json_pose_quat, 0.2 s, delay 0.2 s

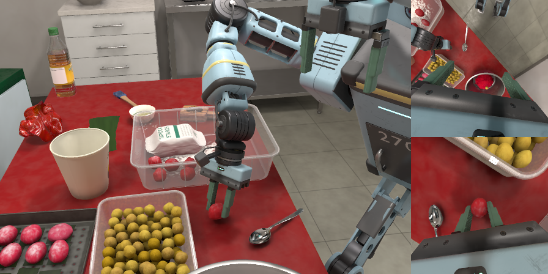R 502 -268 35, 33 8 -94, 22 -98 0, 34. L 430 -51 417, 0 0 -100, 0 100 0, 110. Camera 989 284 656, -55 -67 -50, -76 65 -2
{"right": {"position": [0.502, -0.268, 0.035], "rotation": [0.020, -0.979, -0.108, -0.170], "gripper": 0.034}, "left": {"position": [0.430, -0.051, 0.417], "rotation": [0.000, -0.001, 1.000, 0.000], "gripper": 0.110}}

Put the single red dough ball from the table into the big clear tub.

{"right": {"position": [0.485, -0.272, 0.107], "rotation": [0.020, -0.979, -0.109, -0.170], "gripper": 0.030}}
